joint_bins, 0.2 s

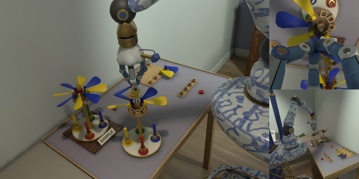R joints -48 23 -2 96 -1 63 -28, 381 328 284, 0 -4 -100, 27 96 -4, 2, tips 0 -6 145, 9 4 146, -10 5 146. Torso joints 561. Base. Camera -152 776 761, 62 -52 -59, -69 -71 -10

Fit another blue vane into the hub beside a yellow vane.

126 140 139 121 122 124 99 0 128 128 128 128 128 128 128 128 128 128 128 128 128
